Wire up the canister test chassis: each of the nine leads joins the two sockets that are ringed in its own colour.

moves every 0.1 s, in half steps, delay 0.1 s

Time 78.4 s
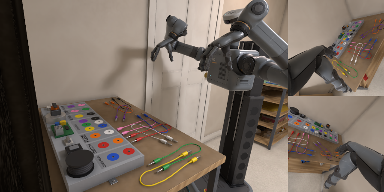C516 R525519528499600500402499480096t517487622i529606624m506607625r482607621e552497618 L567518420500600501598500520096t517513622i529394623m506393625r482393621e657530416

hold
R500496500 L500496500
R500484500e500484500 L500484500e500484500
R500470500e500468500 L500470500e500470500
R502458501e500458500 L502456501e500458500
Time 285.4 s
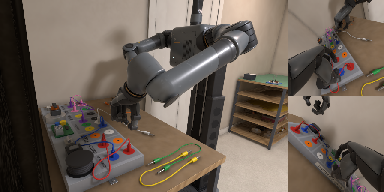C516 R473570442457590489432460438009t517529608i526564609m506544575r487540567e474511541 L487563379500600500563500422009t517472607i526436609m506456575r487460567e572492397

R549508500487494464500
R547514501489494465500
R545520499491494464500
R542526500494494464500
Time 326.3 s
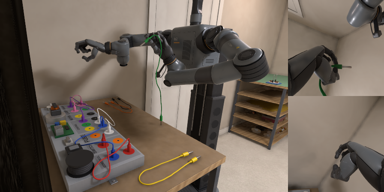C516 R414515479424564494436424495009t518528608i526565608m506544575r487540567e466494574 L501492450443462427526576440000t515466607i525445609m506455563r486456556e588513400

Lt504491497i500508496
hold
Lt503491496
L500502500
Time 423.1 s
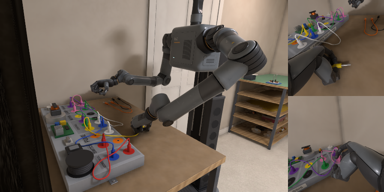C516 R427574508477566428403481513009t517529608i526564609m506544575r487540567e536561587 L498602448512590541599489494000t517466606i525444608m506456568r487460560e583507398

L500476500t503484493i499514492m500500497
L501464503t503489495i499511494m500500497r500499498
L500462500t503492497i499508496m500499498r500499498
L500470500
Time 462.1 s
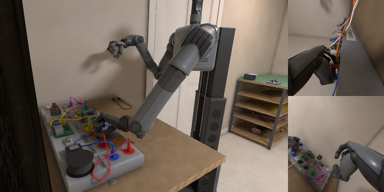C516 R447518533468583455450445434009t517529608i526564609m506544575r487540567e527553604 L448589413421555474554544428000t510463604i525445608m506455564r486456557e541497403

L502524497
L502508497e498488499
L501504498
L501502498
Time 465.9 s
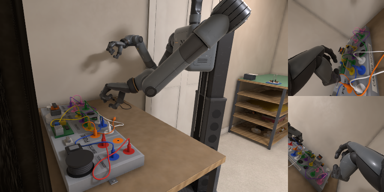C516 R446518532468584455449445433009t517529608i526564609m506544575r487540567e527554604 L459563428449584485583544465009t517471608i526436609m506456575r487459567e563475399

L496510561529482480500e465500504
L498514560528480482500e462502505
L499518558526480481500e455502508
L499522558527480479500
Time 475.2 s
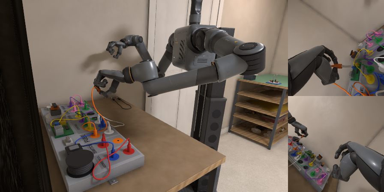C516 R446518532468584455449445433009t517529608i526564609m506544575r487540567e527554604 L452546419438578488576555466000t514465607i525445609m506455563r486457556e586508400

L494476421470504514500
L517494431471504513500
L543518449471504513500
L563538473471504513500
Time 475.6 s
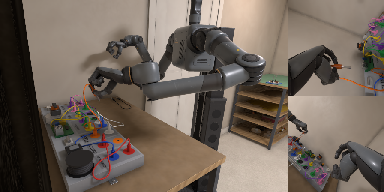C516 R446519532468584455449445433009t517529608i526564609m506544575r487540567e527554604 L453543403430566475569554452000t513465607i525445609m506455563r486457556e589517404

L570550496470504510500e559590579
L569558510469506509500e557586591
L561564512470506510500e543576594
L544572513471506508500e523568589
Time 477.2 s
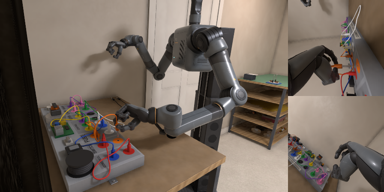C516 R446518532468584455449445433009t517529608i526564609m506544575r487540567e527554604 L472575404418540459556540427000t515466608i525444609m506455563r486457556e601553443

L501514503
hold
hold
L500506500502500501500
L497512501502500504500
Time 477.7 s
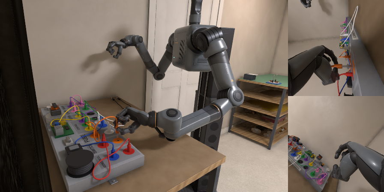C516 R446518532468584455449445433009t517529608i526564609m506544575r487540567e527554604 L472577405417538459555542427000t515466608i525444609m506455563r486457556e600554446

L497512501
L500508500499500502500
L501512498t504490495i499509494
L500512500t505488494i499511493
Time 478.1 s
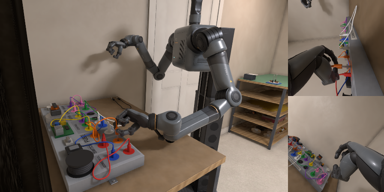C516 R446518532468584455449445433009t517529608i526564609m506544575r487540567e527554604 L472579405416537460554543428000t515466608i525444609m506455563r486457556e598556448

L499510502t504489495i499510494
L501510503t504491496i499508495
hold
Lt505490496i499510494
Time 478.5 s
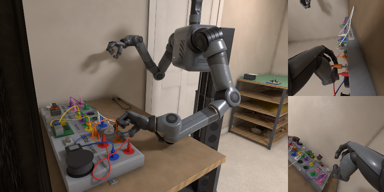C516 R446518532468584455449445433009t517529608i526564609m506544575r487540567e527554604 L472581405416537459554543428000t514466607i525444609m506455563r486457556e597556449

Lt505488495i499512493
L499504497t506486494i499513492
L501506498502500501500t506483492i499516490
L506506501506500506500t507482491i499517489
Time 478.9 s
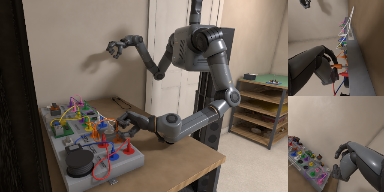C516 R446518532468584455449445433009t517529608i526564609m506544575r487540567e527554604 L472581405416537460554543428000t514466607i525444609m506455563r486457556e597556449

L511510502511500509500
L507514500509498508500t506482491
L503520499506498501500
L501522498509500489500
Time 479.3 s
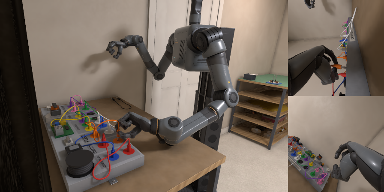C516 R446518532468584455449445433009t517529608i526564609m506544575r487540567e527554604 L473582405415535461552549430000t513465607i525444609m506455563r486457556e596557452

L501522498514500478500
L499522497516498474500
L499522497516498474500
L500522500510498483500
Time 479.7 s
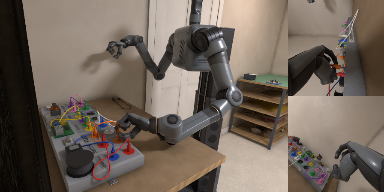C516 R446518532468584455449445433009t517529608i526564609m506544575r487540567e527554604 L473584405419547464558549434000t511463606i525444609m506455563r486457556e599555446

L502532501
L502538501
L502542501
L502544501
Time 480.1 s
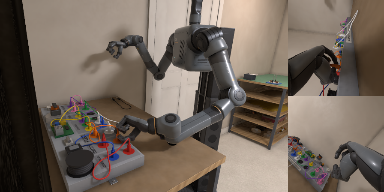C516 R446518532468584455449445433009t517529608i526564609m506544575r487540567e527554604 L473588405423554466561548437000t510463606i525444609m506455563r486457556e599553443

L502554501
L502550501
L500546500
L500530500
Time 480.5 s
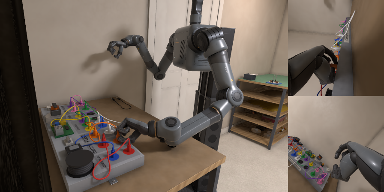C516 R447518533468583455449445434009t517529608i526564609m506544575r487540567e527554604 L473590405422552466560549437000t508462605i525444609m506455563r486457556e597554444

L500514500
L500508500
Li498518488m500500501
L500508500
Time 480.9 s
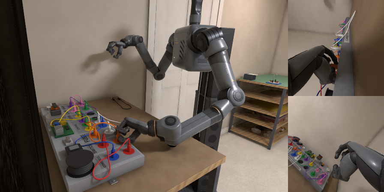C516 R446518532468584455449445433009t517529608i526564609m506544575r487540567e527554604 L473590405423554466561548437000t508462605i525444609m506455563r486457556e599554443

hold
hold
hold
L499502502
L499496502
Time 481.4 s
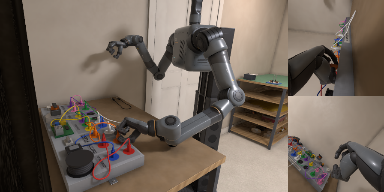C516 R446518532468584455449445433009t517529608i526564609m506544575r487540567e527554604 L473590405423554466561548437000t509462605i525445609m506455563r486457556e599554443

L499494502
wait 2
L499498502t510484492r500500501
Lt509489495i499512491m500501502r500501503
Lt506500499i500500497m500500506r500502507
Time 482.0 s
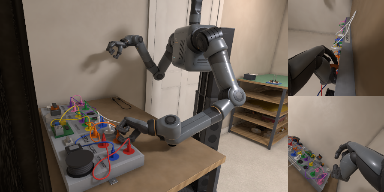C516 R446518532468584456449445433009t517529608i526564609m506544575r487540567e527554604 L473589405423554466562548437000t510463606i525445610m506455563r486457556e599553443

L500496500t505507502i501492499m500502509
L500490500t505508502i501491500m500501507r500501506
L499482502t506508501i501491500m500500505r500500508
L499480502t506506500i500496500m500498507r500500507
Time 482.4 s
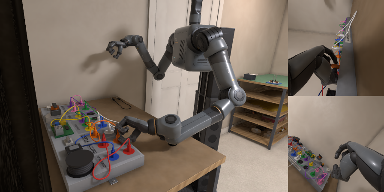C516 R446518532468584455449445433009t517529608i526564609m506544575r487540567e527554604 L473588405423554466561548437003t514468607i525439609m506457571r487460562e600553443

L500484500t503502500i500499500r500499506
L500490500t500499500i500501500m500499505r500500501
Lr500500498
L500498500i500501500
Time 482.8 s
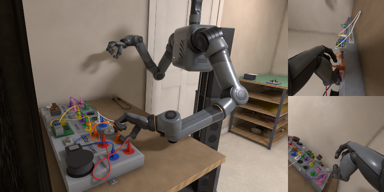C516 R446518532468584455449445433009t517529608i526564609m506544575r487540567e527554604 L473585405423554466562547437011t519473608i526435609m506456577r487459570e601552441

Lm500499500
Lr500500499
Lm500500499
L502498501m500500499
L512484507m500500498
L523466512
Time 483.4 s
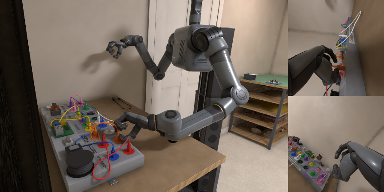C516 R446518532468584455449445433009t517529608i526564609m506544575r487540567e527554604 L473584406423555466562547437009t518471607i526436609m506456577r487460567e601551441

L532448520504496498500m500501499
L534434528510492495500
L523420540517486492500
L506418551521480489500
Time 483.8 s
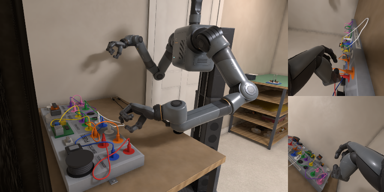C516 R446518532468584455449445433009t517529608i526564609m506544575r487540567e527554604 L480574409426558466565548441009t518471607i526436609m506456575r487460567e611545439

L490438574522478490500
L480462593522478490500
L477484603524478491500e454438415
L479498602524478491500e437474438
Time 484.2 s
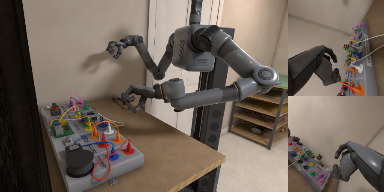C516 R446518532468584455449445433009t517529608i526564609m506544575r487540567e527554604 L480561424436569465576550459009t518471607i526436609m506456575r487460567e615527422

L481504599522478490500e432518470
L481506599523478489500
L480506601523478489500
L481508603523478489500
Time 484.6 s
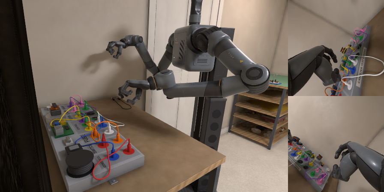C516 R446518532468584456449445433009t517529608i526564609m506544575r487540567e527554604 L476562446448579469585549482009t518471607i526436609m506456575r487460567e601529414

L481508603525478490500
L481508603524478491500e427586577
L482508602524478491500e426576586
L481506603524478491500e428566594
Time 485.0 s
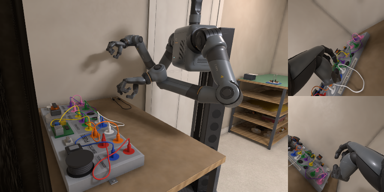C516 R446518532468584456449445433009t517529608i526564609m506544575r487540567e527554604 L473564469459588476590544504009t518471607i526436609m506456575r487460567e585548427

L479508602526478492500e434554600
L479508602526478492500e440540602
L481512603526478492500e447530601
L481516603525480494500e443516585
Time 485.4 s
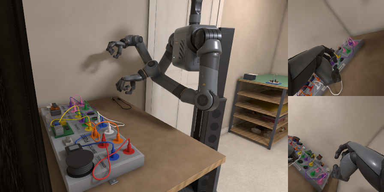C516 R446518532468584456449445433009t517529608i526564609m506544575r487540567e527554604 L469566491467594487590535526009t518471607i526436609m506456575r487460567e571560448

L482522602525480494500e430502556
L482526597525478494500e433496548
L482534594526478495500e456496564
L482538594526478495500e475496579
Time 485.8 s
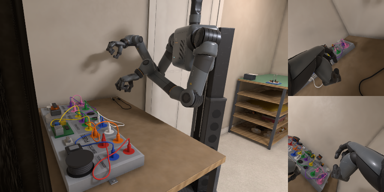C516 R446518532468584456449445433009t517529608i526564609m506544575r487540567e527554604 L466570514473596499585524546009t518471607i526436609m506456575r487460567e558562463

L483540596526480495500e471490569
L483542596526480495500e453484549
L485534573521484496500e454484528
L491516534512492500500e477490511
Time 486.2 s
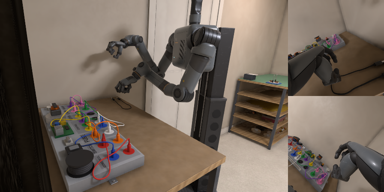C516 R446518532468584455449445433009t517529608i526564609m506544575r487540567e527554604 L462579535476596514577511562009t518471607i526436609m506456575r487460567e550560478

L498504508504498500500e494498501
hold
hold
hold
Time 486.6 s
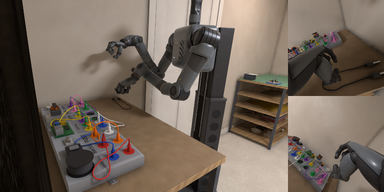C516 R446518532468584456449445433009t517529608i526564609m506544575r487540567e527554604 L461581540476595517575507566009t518471607i526436609m506456575r487460567e547558480

L500500500
hold
Le485496486
L500498500e458486465
